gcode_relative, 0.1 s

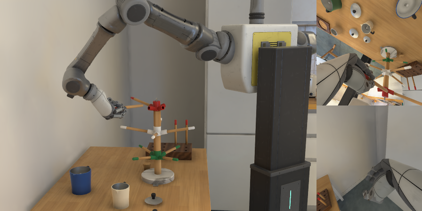R 465 -398 489, 5 64 -77, 100 -9 -1, 30, tips 15 28 134, 25 73 136, 7 74 135, -11 43 72. L 179 586 359, 40 -91 -13, 57 13 81, 1, tips 17 -40 133, 25 -55 135, 6 -58 135, -11 -46 60. Base. Camera -1131 1135 647, 86 -47 -19, -48 -88 -2

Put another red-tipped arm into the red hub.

T2 G91 G1 X-0.3 Y0.1 Z-0.8 A0.0 B0.0 C0.0 S0.0
